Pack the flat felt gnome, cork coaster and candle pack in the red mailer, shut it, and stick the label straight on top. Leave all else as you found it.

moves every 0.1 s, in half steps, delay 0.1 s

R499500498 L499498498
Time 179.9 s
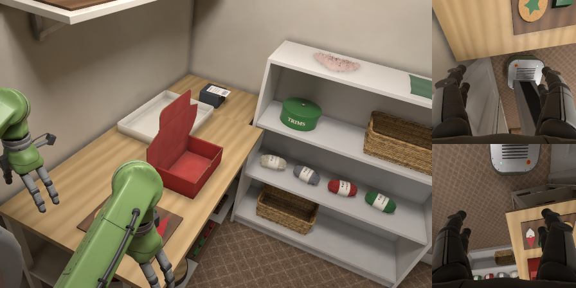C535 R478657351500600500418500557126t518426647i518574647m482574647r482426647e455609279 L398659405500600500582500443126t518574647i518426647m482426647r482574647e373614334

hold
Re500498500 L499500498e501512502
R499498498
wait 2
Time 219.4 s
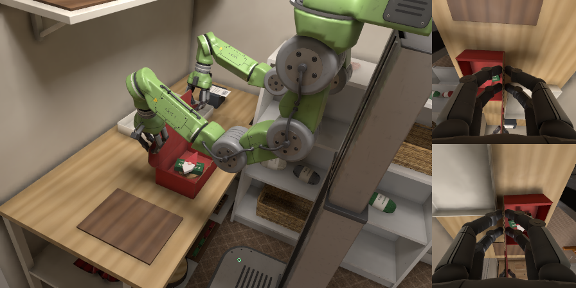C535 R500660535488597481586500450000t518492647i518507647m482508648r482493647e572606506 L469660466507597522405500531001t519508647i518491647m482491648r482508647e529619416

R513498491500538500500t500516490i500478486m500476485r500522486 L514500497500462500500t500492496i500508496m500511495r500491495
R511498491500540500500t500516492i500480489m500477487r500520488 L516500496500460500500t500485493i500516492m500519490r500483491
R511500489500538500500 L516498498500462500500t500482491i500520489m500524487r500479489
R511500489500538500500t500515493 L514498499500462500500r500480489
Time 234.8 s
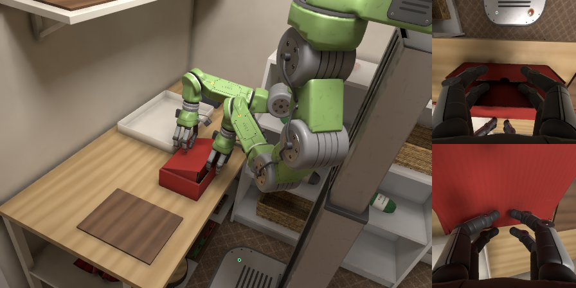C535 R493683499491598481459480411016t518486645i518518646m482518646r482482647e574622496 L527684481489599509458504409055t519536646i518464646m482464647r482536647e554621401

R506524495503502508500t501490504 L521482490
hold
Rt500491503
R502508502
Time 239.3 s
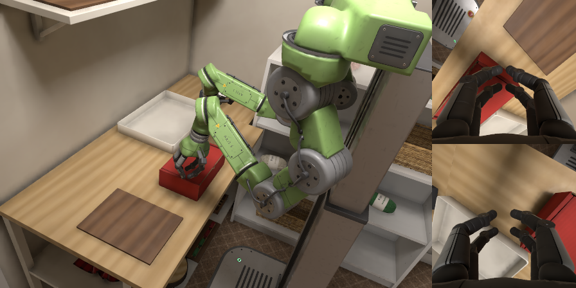C535 R519676543516592535515533407022t518481647i518519646m482519646r482481647e581628496 L496675455476597504405477478002t519510646i518491646m482491646r482510646e558639396

R520494596538498484500 L496492478499546528500r500500501
R518494597538498482500 L496492478499544528500
R518496595538498482500 L496490480499542528500
R520500596538498484500 L496492482501538524500
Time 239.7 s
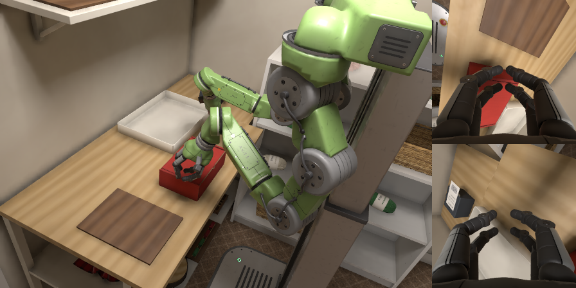C535 R523675564527576559522554419022t518481647i518519646m482519646r482481647e578630499 L494673451459590515410458510004t519510647i518490647m482490647r482510647e567640386

R520502596537498484500 L497494486500528518500
R521504598537496484500 L499496492499514510500
R521506598538496484500
R521508598538498484500
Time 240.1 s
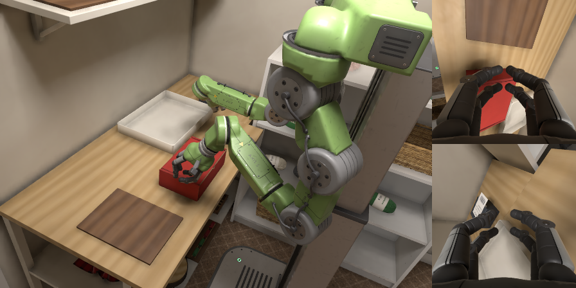C535 R527675586534554577531571436022t518481647i518519646m482519646r482481647e574634502 L493672449454587520416450521004t519510647i518490647m482490647r482510647e572639381

R518506597537498484500
R520508592535496484500
R521512584531496487500
R519522568521498492500
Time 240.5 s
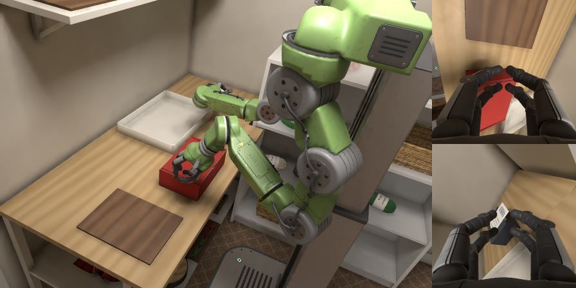C535 R531676606538529588541580456022t518481647i518519646m482519646r482481647e568636509 L493672449454587520416450521004t519510647i518490647m482490647r482510647e572639381

R518532552510498497500
R518536540504498500500
R517534530502500500500
R510520517
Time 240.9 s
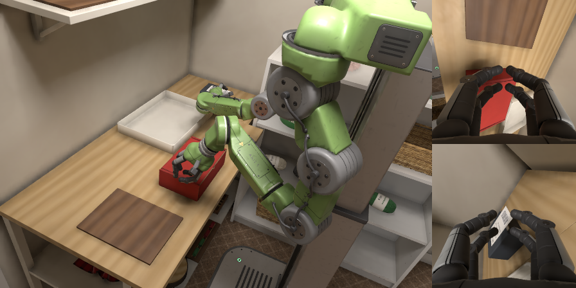C535 R534684616538524589543581460022t518481647i518519646m482519646r482481647e565636516 L493672449454587520416450521004t519510647i518490647m482490647r482510647e572639381

R505506506
hold
hold
hold
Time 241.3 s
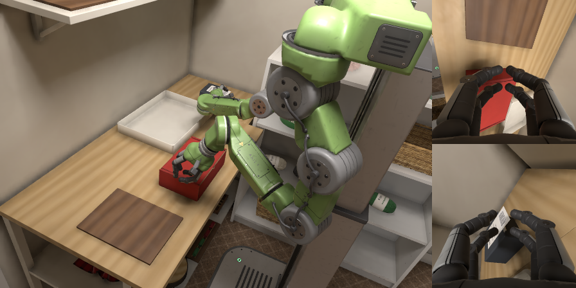C535 R535684617538524589543581460022t518481647i518519646m482519646r482481647e564636516 L493672449454587520416450521004t519510647i518490647m482490647r482510647e572639381

hold
R507512509
R514522521
R517518530
R518508534
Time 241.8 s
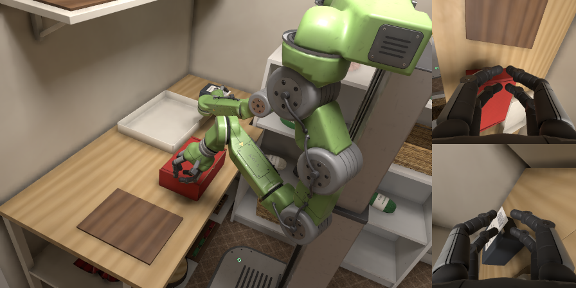C535 R537688620538524589543581460022t518481647i518519646m482519646r482481647e563635520 L493672449454587520416450521004t519510647i518490647m482490647r482510647e572639381

R518502536
R518498536t500503500i500498500m500498500r500503500
R518498536t500505500i500496500m500495500r500506500
R516498533t500505500i500496500
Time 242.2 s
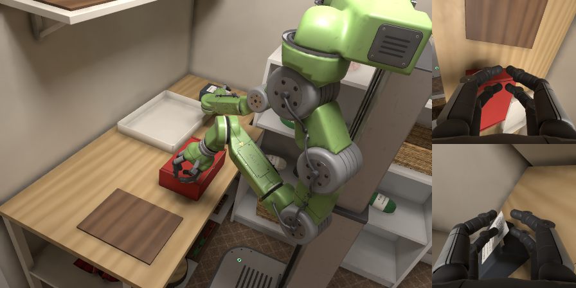C535 R541688629538524589543581460018t518483647i518517646m482517646r482484647e562633525 L493672449454587520416450521004t519510647i518490647m482490647r482510647e572639381

R510498521t500505500i500495500m500495500r500506500
Rt500505500i500495500m500495500r500506500
R502498500t500505500i500495500m500495500r500506500
Rt500505500i500495500m500495500r500506500
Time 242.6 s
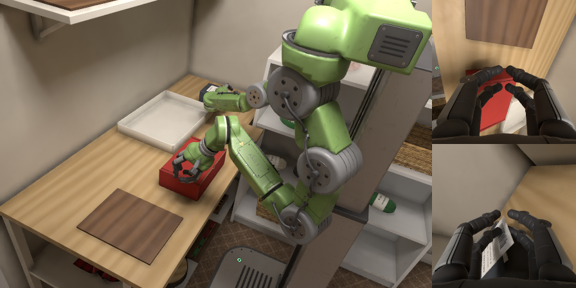C535 R542688632538524589543581460007t518489647i518512646m482512647r482489647e562632527 L493672449454587520416450521004t519510647i518490647m482490647r482510647e572639381

Rt500505500i500495500m500495500r500501499
Rt500505500i500495500m500495500r500500499
R502496498i500495500m500495500
R500478500t500503498i500496497m500495497r500509497
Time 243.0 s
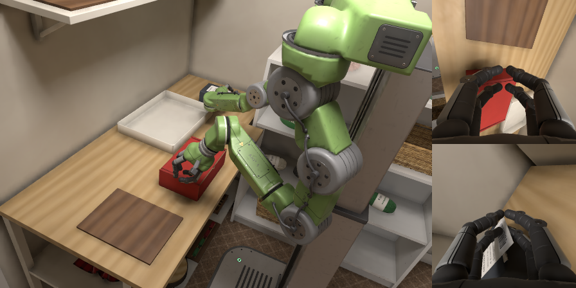C535 R542689632538524589543581460000t518494647i518508647m482508647r482489647e562633527 L493672449454587520416450521004t519510647i518490647m482490647r482510647e572639381

R500454498i500496497
R499434492
R498420482
R491410469
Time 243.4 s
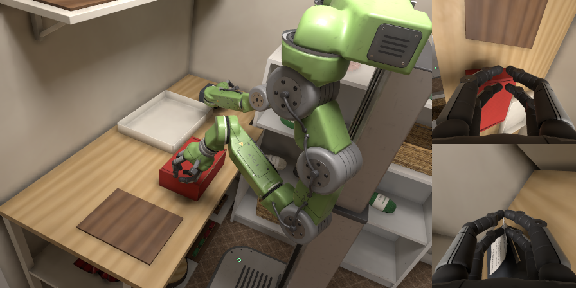C535 R541678631538525589543581460000t518495646i518508646m482507646r482494646e567634521 L493672449454587520416450521004t519510647i518490647m482490647r482510647e572639381

R481412456m500496499
R462434442502496500500
R443462438502486500500
R424484464504470498500e505496473 Le500502500
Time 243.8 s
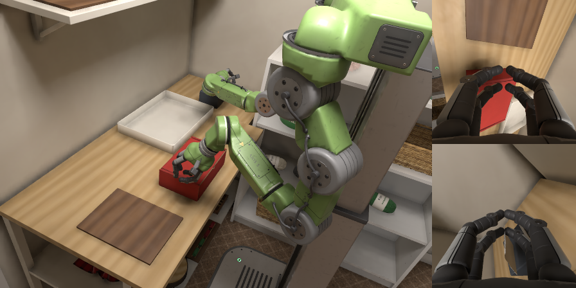C535 R533662619533524591544581462000t518495646i518507646m482507646r482494646e570634512 L493672449454587520416450521004t519510647i518490647m482490647r482510647e572639381

R409494494506456495500
R402502506504448498500
R400506505504444498500
R401506495504444500500
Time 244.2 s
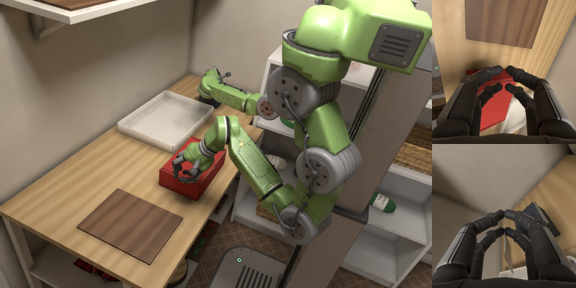C535 R512662619500521598556581483000t518495646i518507646m482507646r482494646e571634510 L493672449454587520416450521004t519510647i518490647m482490647r482510647e572639382

R402508482502444504500
R404510470500444504500
R407510462498444504500
R410510451499444506500
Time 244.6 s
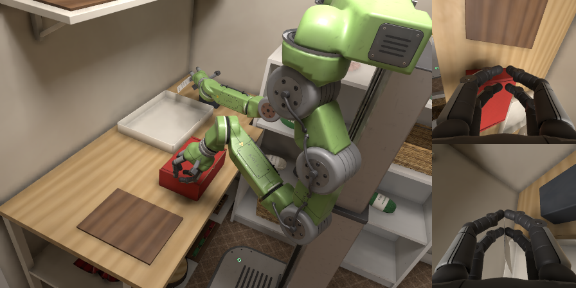C535 R492663615466520592558582503000t518495646i518507646m482507646r482494646e572635509 L493672449454587520416450521004t519510647i518490647m482490647r482510647e572639381

R415510443497446508500
R423508436497446508500
R430506429497446508500
R439506420495446509500
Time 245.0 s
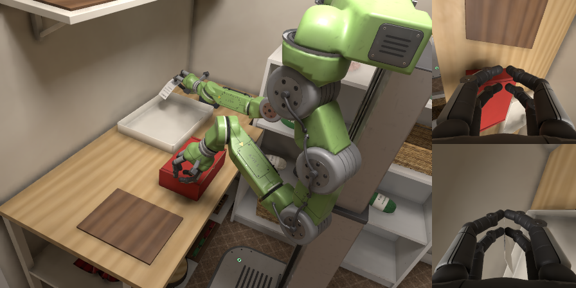C535 R473664602433519572548585523000t518495646i518507646m482507646r482494646e573632509 L493672449454587520416450521004t519510647i518490647m482490647r482510647e572639382

R444504413495448509500
R452504407495448509500
R460502404495448509500t500502499
R469500403495448509500
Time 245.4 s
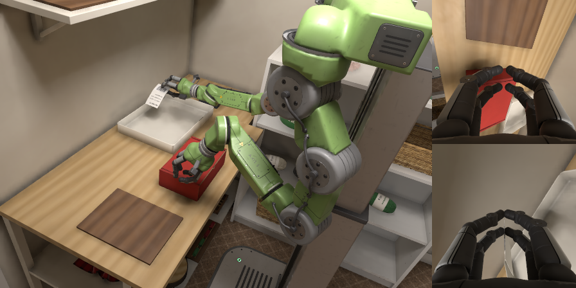C535 R461665582411515542532588535000t518495646i518507646m482507646r482494646e572627510 L493672449454587520416450521004t519510647i518490647m482490647r482510647e572639382

R479500400495448509500
R491500396495448509500
R499496396495448509500
R507496397497450506500
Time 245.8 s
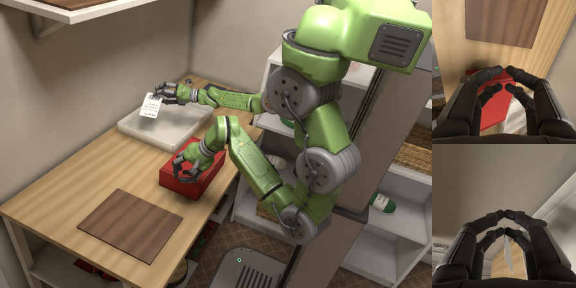C535 R457664557400509502509591541000t518494646i518507646m482507646r482494646e573626510 L493672449454587520416450521004t519510647i518490647m482490647r482510647e572639382

R515496398497450506500
R525494399497450508500
R534494402497450508500
R542498403499450508500e496498504 Le500502500
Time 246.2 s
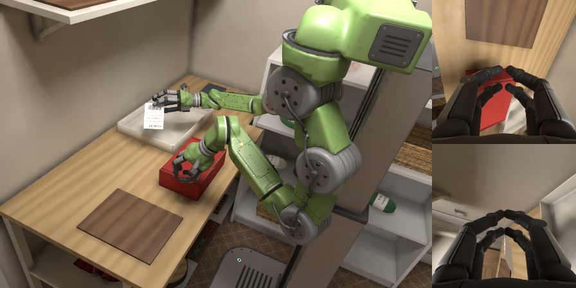C535 R462662535405504468490591540000t518494646i518507646m482507646r482494646e574627509 L493672449454587520416450521004t519510647i518490647m482490647r482510647e572639382

R550500406501450508500e495498507
R557500411501450508500e496502504
R564502417501452508500e496500504 Le500504500
R570506422503452508500e496502504
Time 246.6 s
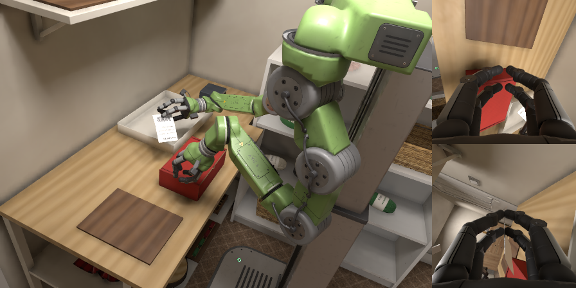C535 R472661517419499441473590535000t518494646i518507646m482507646r482494646e574627509 L493672449454587520416450521004t519510647i518490647m482490647r482510647e572640382

R575508428507452507500e496502504
R579512433507452507500
R580514439507454507500
R569514450507460505500
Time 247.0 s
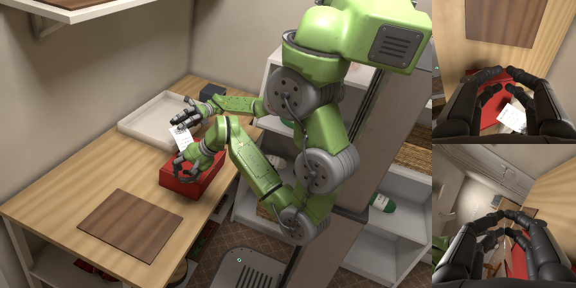C535 R488663501443499418457586528000t518494646i518507646m482507646r482494646e575627508 L493672449454587520416450521004t519510647i518490647m482490647r482510647e572640382

R554512464506470503500
R532508478502482502500
hold
R502500500500498500500
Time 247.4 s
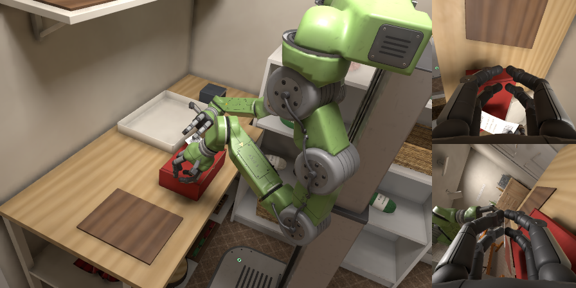C535 R498665495458500409451584523000t518494646i518507646m482507646r482494646e575626508 L493672449454587520416450521004t519510647i518490647m482490647r482510647e572640382

hold
hold
hold
hold
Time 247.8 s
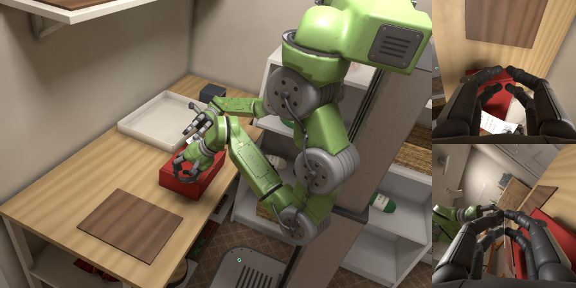C535 R498665495459500409451584523000t518494646i518507646m482507646r482494646e574626508 L493672449454587520416450521004t519510647i518490647m482490647r482510647e572640382

R502510498504494498500 L518498516500506504500
R500520498510488499500 L534498535499510508500
R496522500513488507500 L546498549497512512500
R494522501516492514500 L550498557497514512500
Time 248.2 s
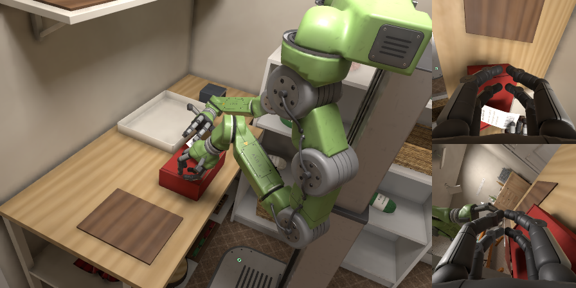C535 R498669495465506406447581525000t518494646i518507646m482507646r482494646e571627511 L501671457450584522421445528004t519510647i518490647m482490647r482510647e567640378

R492520503514496521500 L549500561497512510500
R492518503515500527500 L543504562499510508500
R492516503513500529500 L535510563499506506500
R494516503513500527500 L529514561500504502500
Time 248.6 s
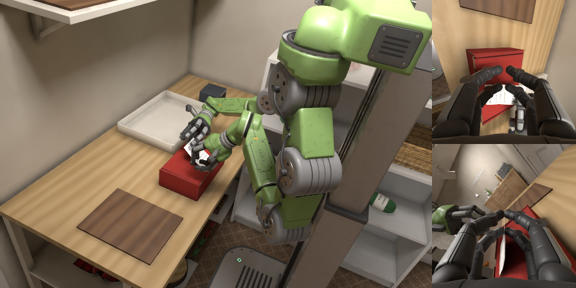C535 R496673495465508407434568531000t518494646i518507646m482507646r482494646e569629512 L508673469446581524426441533004t519510647i518490647m482490647r482510647e558642382

R494512505511500523500 L522516560500502500500
R498510502508500517500 L518518558
R498504500 L518516554
R500500498502502502500 L515514545
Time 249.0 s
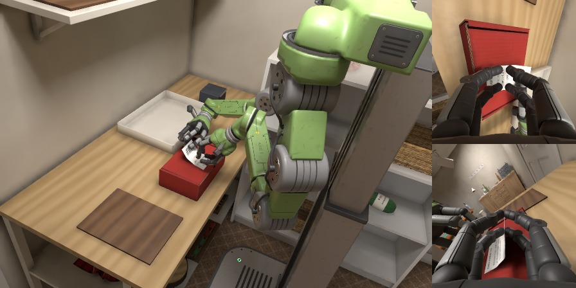C535 R495676496464509407426557534000t518494646i518507646m482507646r482494646e568630513 L512676482446581524426441534004t519510647i518490647m482490647r482510647e554644393

R502498498 L509508525
hold
hold
hold
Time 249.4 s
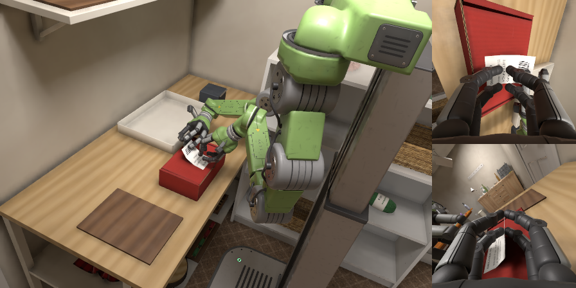C535 R495676496463509407426557535000t518494646i518507646m482507646r482494646e569630512 L513678486447581524426441534004t519510647i518490647m482490647r482510647e554644396

hold
hold
L498518504
L495536511
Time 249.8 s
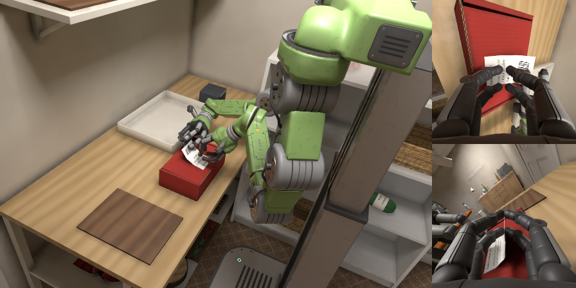C535 R495676496463509407426557535000t518494646i518507646m482507646r482494646e569630512 L513679486447581524426441534004t519510647i518490647m482490647r482510647e554644396

L497536508
L500528502
Rt500500499i500499499m500499499r500502499 L502524498
Rt500498500i500501500m500501500r500499500 L502520498
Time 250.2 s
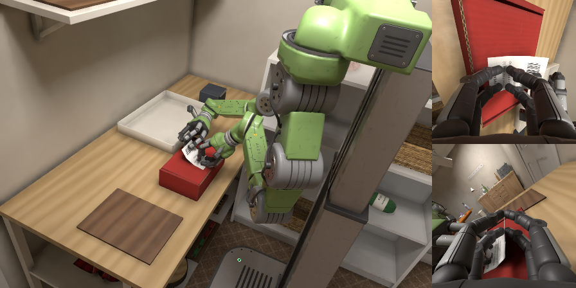C535 R495676496463509407426557535000t518494646i518508646m482507646r482494646e569630512 L512686487447581524426441534002t519510647i518492646m482492646r482510647e554645396

Rt500491501i500508501m500508501r500491501 L502516498
Rt500491501m500509501r500490500 Li500495502m500495502
Rm500509500r500492500 Li500493503m500493503
Rm500507500r500497500 Li500492503m500491503
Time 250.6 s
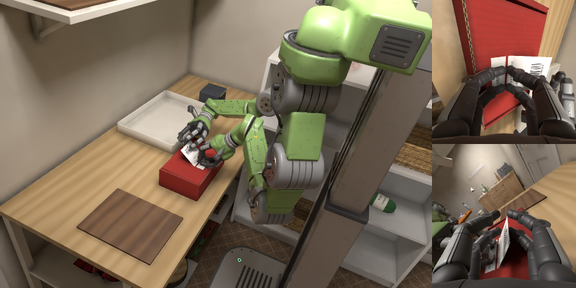C535 R495676496463509407426557535014t518485647i518515647m482514646r482485647e569630512 L512687487446581525426441533000t519511647i518496644m482496644r482510647e554645396

Rm500506501 Li500490503m500490503
Li500489504m500489504
Li500488504m500488504
Li500488505m500488505
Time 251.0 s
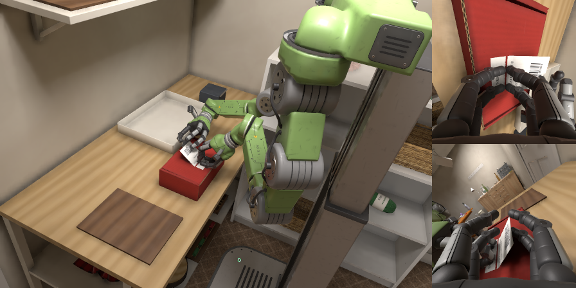C535 R495676496463509407426557535015t518484647i518515647m482517646r482484647e569630512 L512687488446581525426441533000t519510647i518495644m482495644r482510647e554645396

Li500487505m500487505
Li500486505m500486505
R498498500m500502501 Li500486505m500486505
R490498503 Li500485505m500485505
R483496508 Li500484505m500484505
R479492510 Li500483506
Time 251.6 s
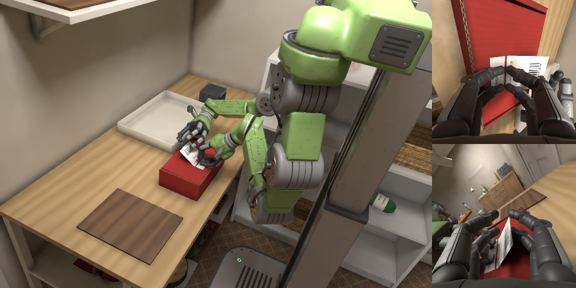C535 R494676496464509407426558535015t518484647i518515647m482515646r482484647e567630513 L512686488446581525427441533001t519510647i518494645m482494645r482510647e554645396

R477490514502500502500 Lm500483506
R480486518506500499500 Li500482506m500483506
R482480522510502497500 Lm500482506
Rm500501500 Li500482505m500483505
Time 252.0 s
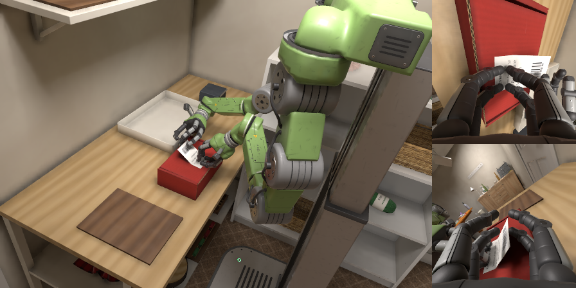C535 R490674500464512408426557536015t518484647i518515647m482518647r482484647e565628515 L512686488446581525427441533002t519510647i518492646m482492646r482510647e554645396

R498498502m500498500 Lm500483505
Li500482505m500482505
Li500481505
hold
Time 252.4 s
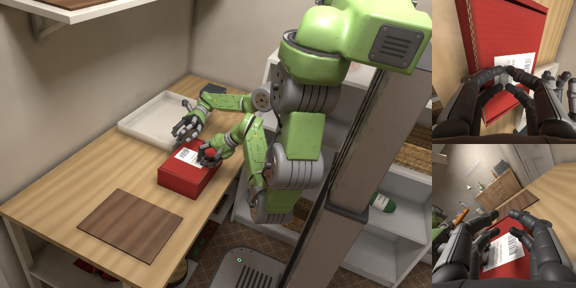C535 R489673501463514408427557538015t518484647i518515647m482516647r482484647e565628515 L512686488446581525427441533003t519510647i518492646m482491646r482510647e554645396

R502496502502500500500t500498500i500502500m500501500r500498500 L501512494t500502500i500478504m500479504r500503500
R506488519504500496500t500492500i500508500m500507500r500492500 L499494494t500505500i500474504m500475504r500505500
R512480539505502491500t500488500i500512500m500512500r500488500 L498476496495500494500t500504500i500474503m500475503
R516470557507506489500 L486478503492500485500
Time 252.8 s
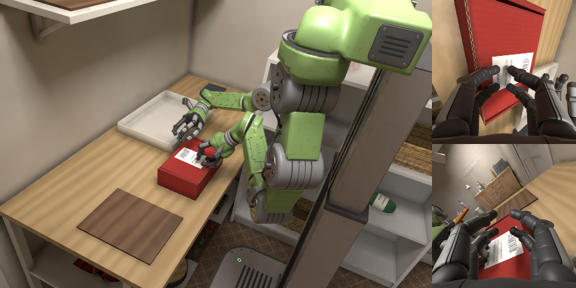C535 R490671505463517409429559540029t518477647i518522647m482522647r482478647e565627517 L512683488448582524426443534022t519514647i518477649m482477649r482514647e554645397

R522462570511508487500 L473488511487500475500m500489501
R526460578515506486500 L465494516485500469500i500499500m500501500
R530464577517504486500 L462496518484500467500i500511499m500510499
R534466575519500488500 L460498518484500465500i500517498m500515498
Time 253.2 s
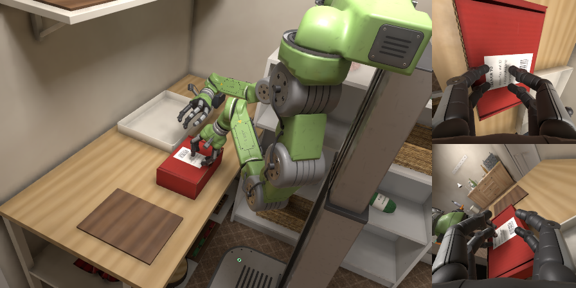C535 R496664522461530413438561549039t518472647i518528647m482528647r482472647e568621521 L505682491467593515415463539029t519515647i518470649m482470649r482515647e550643411

R535468569519500490500 L462498516484498465500i500515498m500513498
R532474555517500492500 L463496516486498467500i500509498m500509498
R524482540513498493500 L465498516487500469500m500506499
R514488521508498495500 L471502511489500475500m500503499
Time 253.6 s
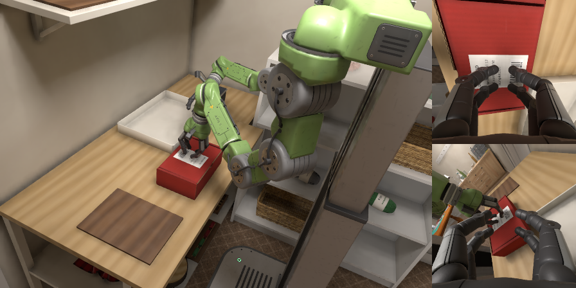C535 R502659535463543418441558557040t518472647i518528647m482528647r482472647e569614525 L498682494491600504409490541015t519515647i518484647m482483647r482515647e540637426

L479510506492500481500
L490522501i500501500
L498526498
L502518498
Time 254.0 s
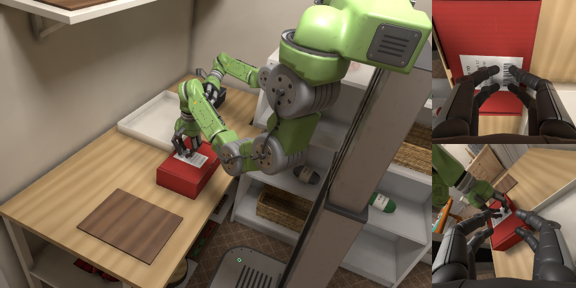C535 R502658536464544418442558557040t518472647i518528647m482528647r482472647e569613526 L494686496500600500409500541013t519514646i518485647m482485647r482514646e535635431

L504512498500500500500
hold
Lt499502501r500502501
hold
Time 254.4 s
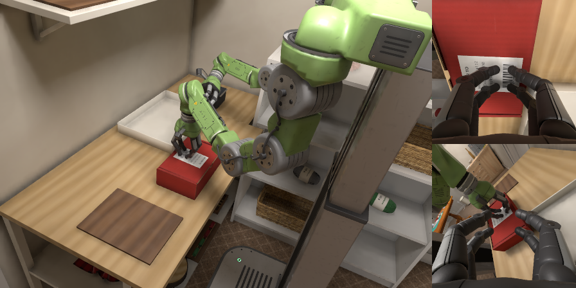C535 R503658535464544418442558557040t518472647i518528647m482528647r482472647e569613526 L494686496499600500409499541013t519514646i518485647m482485646r482514646e535635431

hold
L504486496t500506501i500497500m500497500r500506501
L503460490t500513501i500490500m500490500r500513501
L493436473500496500500t500514500i500487500m500487500r500514500
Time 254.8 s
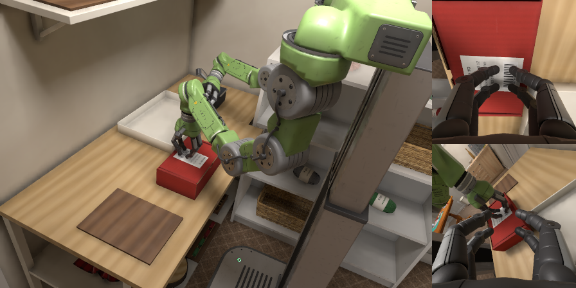C535 R502659536464544418442558557040t518472647i518528647m482528647r482472647e569613526 L495682495500600500409500541022t518520647i518482647m482482646r482519647e535634431

L484432445500494500500t500508500i500490500m500490500r500509500
L476448422500492500500i500495500m500495500
L472466406500490500500
L469476403500488500500
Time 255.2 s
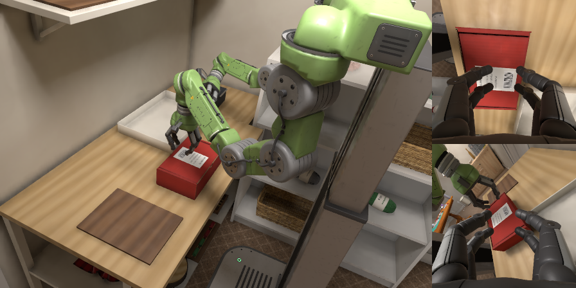C535 R503658536464544418442558557040t518472647i518528647m482528647r482472647e569613526 L490671480500600501407499536040t518528647i518472647m482472647r482528647e537632423

L470476405500488498500
L470478405498488498500
L470478409498490500500
L476482422498492500500
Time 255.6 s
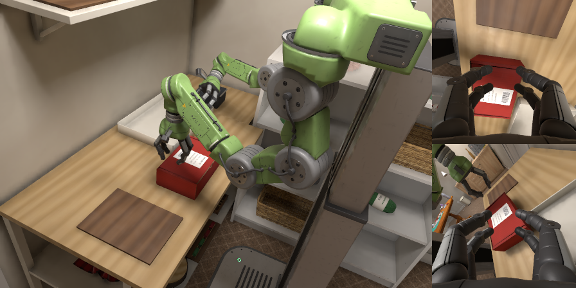C535 R502658536464544418442558557040t518472647i518528647m482528647r482472647e569613526 L483666460500600501404500528040t518528647i518472647m482472647r482528647e539630414

L484486441498494500500
L492492467498496500500
hold
hold
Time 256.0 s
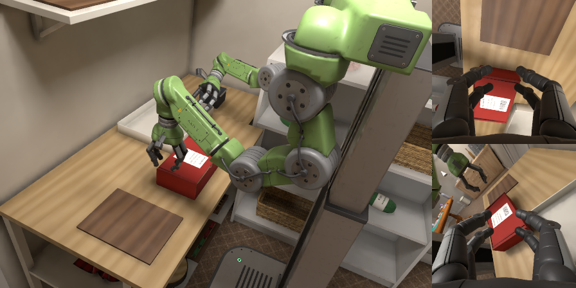C535 R502658535464544418442558557040t518472647i518528647m482528647r482472647e569613526 L481664452500600500403500525040t518528647i518472647m482472647r482528647e540629411

hold
hold
hold
hold
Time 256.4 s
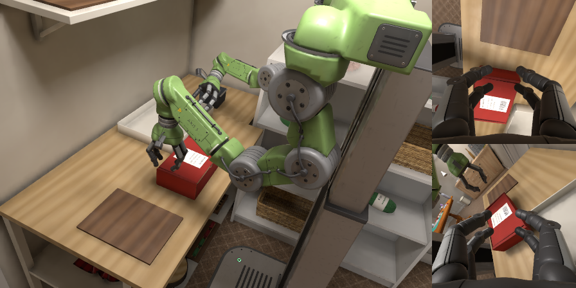C535 R502658536464544418442558557040t518472647i518528647m482528647r482472647e569613526 L481664453500600500403500525040t518528647i518472647m482472647r482528647e540629411

hold
hold
hold
hold
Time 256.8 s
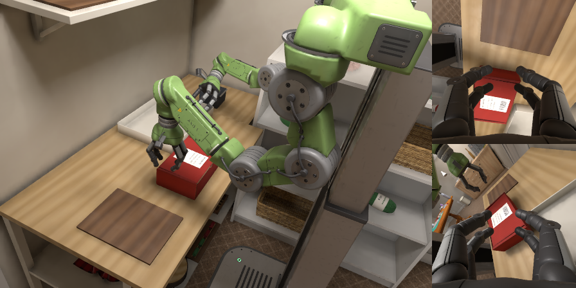C535 R502658536464544418442558557040t518472647i518528647m482528647r482472647e569613526 L481665453500600500403500525040t518528647i518472647m482472647r482528647e540629411

hold
